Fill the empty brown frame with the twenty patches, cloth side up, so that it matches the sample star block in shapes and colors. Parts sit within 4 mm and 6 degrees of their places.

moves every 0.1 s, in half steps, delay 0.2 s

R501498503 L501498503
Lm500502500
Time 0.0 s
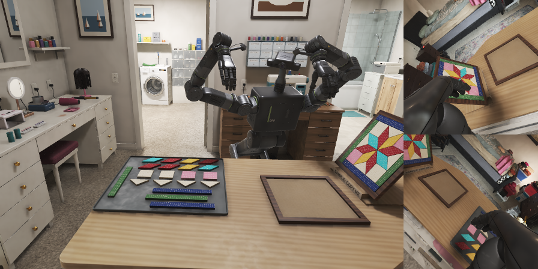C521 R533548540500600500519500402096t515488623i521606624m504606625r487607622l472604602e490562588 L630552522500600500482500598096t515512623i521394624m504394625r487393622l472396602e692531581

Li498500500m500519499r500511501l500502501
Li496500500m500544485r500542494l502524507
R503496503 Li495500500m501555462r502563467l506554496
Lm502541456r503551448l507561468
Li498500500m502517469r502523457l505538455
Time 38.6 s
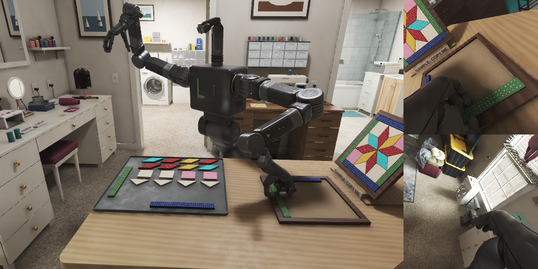C521 R391511591500600500433500426096t515488623i521606624m504606625r487607622l472604602e405526654 L569627432500600491400500500012t517473607i518434608m506456574r490459565l478461558e604554479

L468458496500518500500
L454464491500526500500
L440474489503534499500
L432484488503538499500e468490481
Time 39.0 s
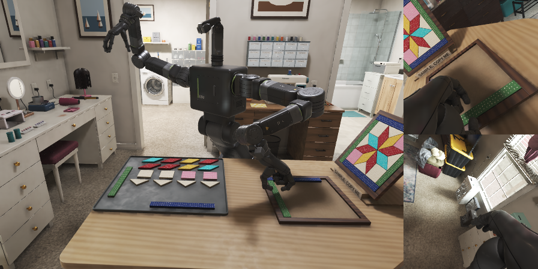C521 R391511591500600500433500426096t515488623i521606624m504606625r487607622l472604602e405526654 L564619432499600491400500509014t517473607i517433608m506456574r490460566l478461559e603553478

L428492489503540499500
L430496490503542499500
L430500490503542499500
L430500488502540501500
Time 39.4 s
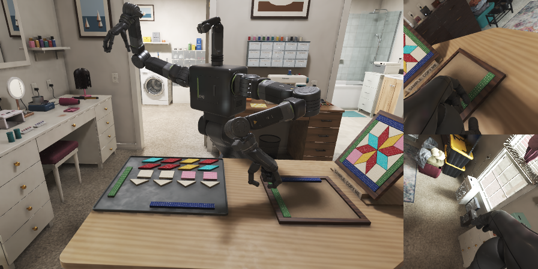C521 R391512591500600500433500425096t515488623i521606624m504606625r487607622l472604602e405526654 L549616429498600494408501539014t517473607i517433608m506456574r490460566l478461559e595551474

L430498488502540501500
L432498488501540498500
L430498490501540498500
L430500490500540500500
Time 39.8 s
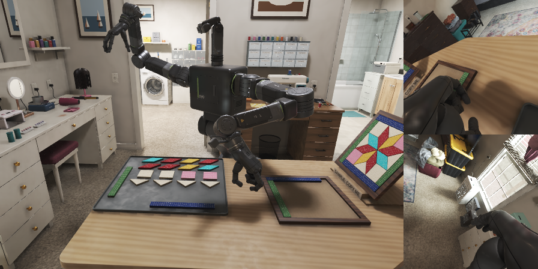C521 R391512591500600500433500426096t515488623i521606624m504606625r487607622l472604602e405526654 L534616427498600496423500564014t517473607i517433608m506456574r490460566l478461559e588552471

L430498490500542500500
L432498488503540499500e468492489
L430498488501540498500
L430498490501540498500
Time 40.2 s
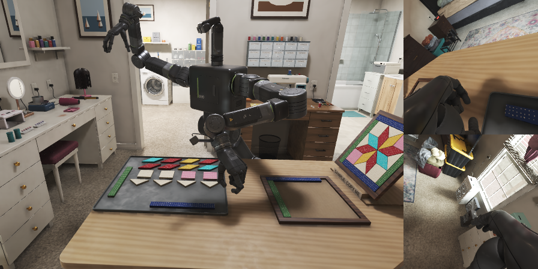C521 R391512591500600500433500426096t515488623i521606624m504606625r487607622l472604602e405526654 L521616425498600498442501582014t517473607i517433608m506456574r490460566l478461559e581551468

L430498490501542498500
L430500490500540500500
L430504488500540500500
L432508488501540498500
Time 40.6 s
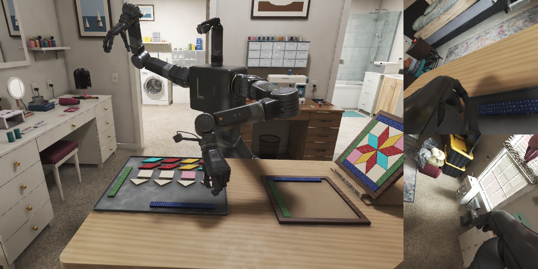C521 R391512591500600500433500426096t515488623i521606624m504606625r487607622l472604602e404526654 L505616422499600499471500596014t517473607i517433608m506456574r490460566l478461559e573551467

L438516490501538498500
L447522493500532500500e469504498
L464530495499522502500
L478530497497514501500
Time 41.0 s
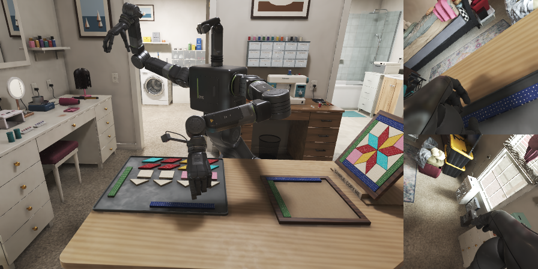C521 R391512591500600500433500426096t515488623i521606624m504606625r487607622l472604602e405526654 L493619420501600500495500600014t517473607i517433608m506456574r490460566l478461559e566553466

L492524499
hold
hold
hold
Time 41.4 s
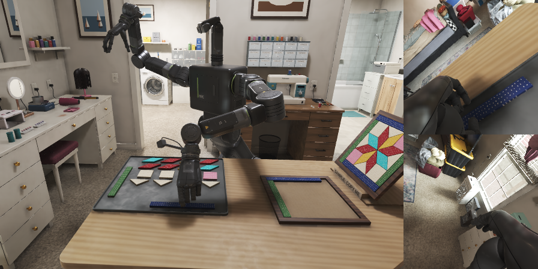C521 R391512591500600500433500426096t515488623i521606624m504606625r487607622l472604602e405526654 L488624420500600499504501600014t517473607i517433608m506456574r490460566l478461559e563554466

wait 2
L504498501
hold
L504498501
hold
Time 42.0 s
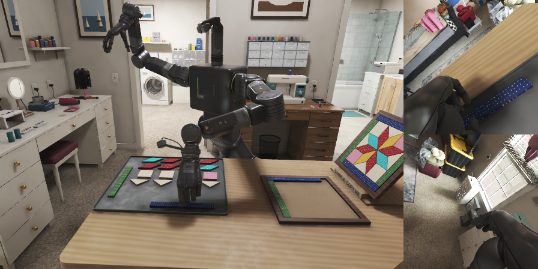C521 R391512591500600500433500426096t515488623i521606624m504606625r487607622l472604602e405526654 L489624420500600499504501600014t517473607i517433608m506456574r490460566l478461559e564554466

hold
L494508500502500501500
L487516500
L489520501
L496516501
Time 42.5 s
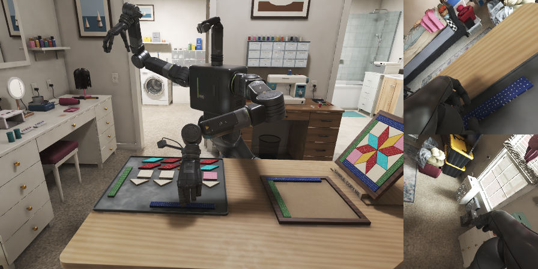C521 R391512591500600500433500425096t515488623i521606624m504606625r487607622l472604602e405526654 L488625420500600500504500600014t517473607i517433608m506456574r490460566l478461559e562555466

L502514501
L502510501
hold
hold
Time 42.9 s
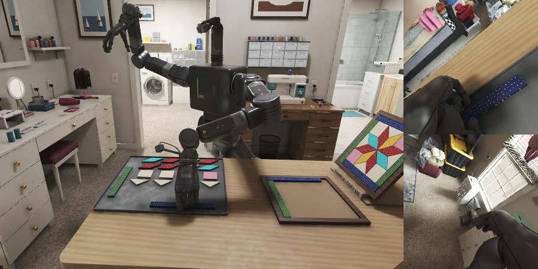C521 R391512591500600500433500425096t515488623i521606624m504606625r487607622l472604602e405526654 L487629420500600500504500600014t517473607i517433608m506456574r490460566l478461559e561557466

L502500501t501497499i500503500
Lt500494499i500505500
hold
L502500501t500499500i500502500
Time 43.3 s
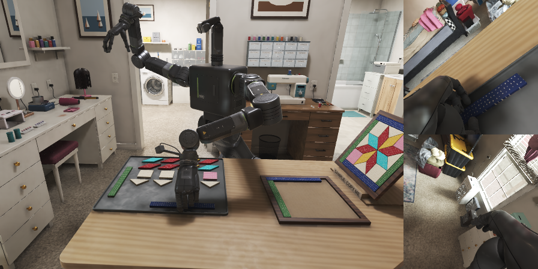C521 R391512591500600500433500425096t515488623i521606624m504606625r487607622l472604602e405526654 L487629420500600500504500600009t517470606i517436608m506456574r490460566l478461559e561557466

Lt500500499i500502498r500500499
Lt501498499i501504498m500500497r500500497l501500497
hold
L502494501i501504499m500500497r500500497
L502488501t500497499m500500497r500500497l500500498
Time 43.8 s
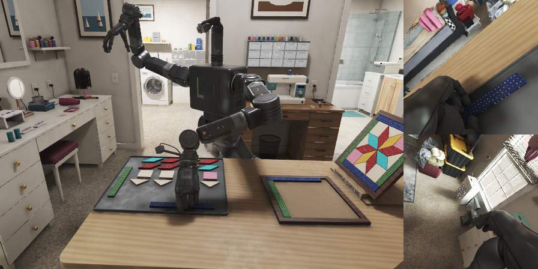C521 R391512591500600500433500426096t515488623i521606624m504606625r487607622l472604602e405526654 L487629420500600500504500600009t517471606i518436607m507456572r490460565l479461558e561557466

L502472501i500504499m500500497l500500498
L502458501t500496498i500504499m500500497r500500497l500499498
L511450499m500500497r500500497l500499498
L526448498e525472500
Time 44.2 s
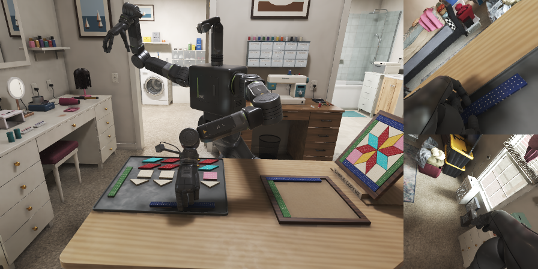C521 R391512591500600500433500426096t515488623i521606624m504606625r487607622l472604602e405526654 L487626420500600500503500600009t518471607i518437608m507456568r491460561l479460555e562555466

L551452498m500499498r499499498l500499498
L573458496501500503500
L594472495501498503500
L605480494m500500499r500499499
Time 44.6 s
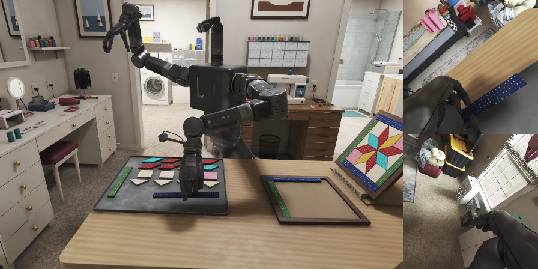C521 R391512591500600500433500425096t515488623i521606624m504606625r487607622l472604602e405526655 L496615419500600500504500600009t518470606i518436608m507455565r490459558l478459552e572550467

L609490494
L607496495501500503500
L609500494
L609500495501498503500
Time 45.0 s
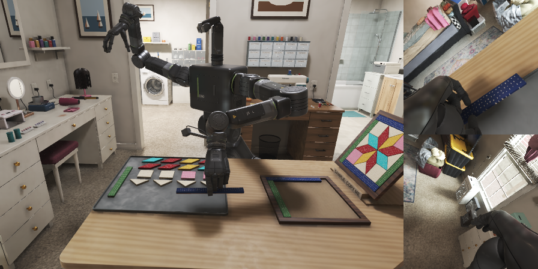C521 R391512591500600500433500425096t515488623i521606624m504606625r487607622l472604602e405526655 L515613418498600500503500600009t518470606i518436608m507455564r490458557l478459552e592550472

L609498495
L609498494
L607498493499500502500
L607498495
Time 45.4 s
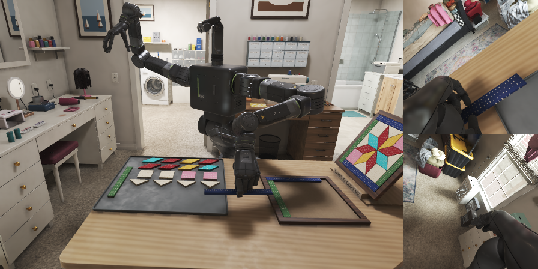C521 R391511591500600500433500425096t515488623i521606624m504606625r487607622l472604602e405526655 L537613417497600501502499600009t518470606i518436608m507455564r490458557l478459552e609550482

L607498495501500503500
L607500493501498503500e555504558
L607498493e550506554
L605498494499500502500e542506552
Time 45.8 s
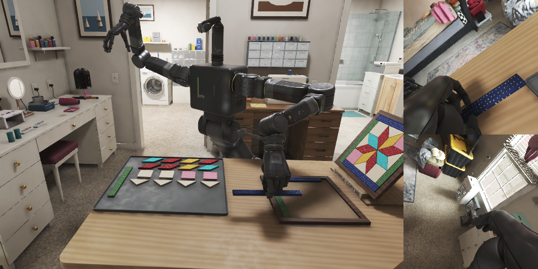C521 R391511591500600500433500426096t515488623i521606624m504606625r487607622l472604602e405526654 L560613416495600501502499600009t518470606i518436608m507455564r490458557l478459552e621550494

L606500492e538504550
L603510494499498502500
L596518496499498502500
L583526496
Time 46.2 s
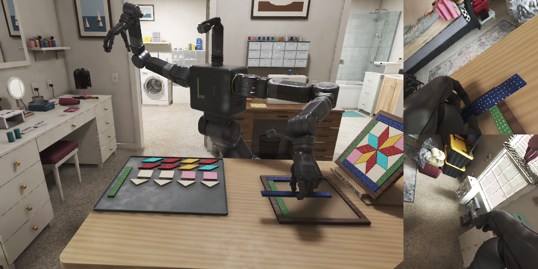C521 R392511591500600500433500425096t515488623i521606624m504606625r487607622l472604602e405526654 L584614414493600500501500600009t518470606i518436608m507455564r490458557l478459552e629551504

L558532496
L535532497
L513522498500500500500
hold
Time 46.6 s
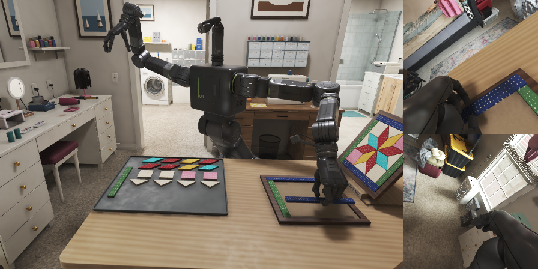C521 R392511591500600500433500425096t515488623i521606624m504606625r487607622l472604602e405526654 L597619414493600500501500600009t518470606i518436608m507455564r490458557l478459552e631551508

hold
L497498501
hold
hold
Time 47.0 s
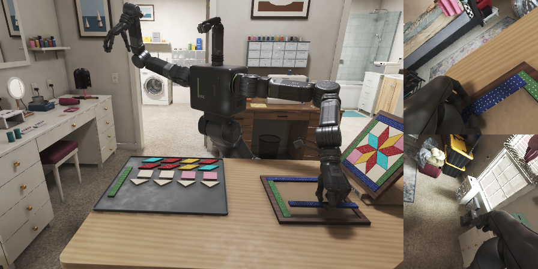C521 R392511591500600500433500426096t515488623i521606624m504606625r487607622l472604602e405526654 L598621414493600500501500600009t518470606i518436608m507455564r490458557l478459552e631551507

L496498499
L494500500
hold
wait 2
L498500493501500503500
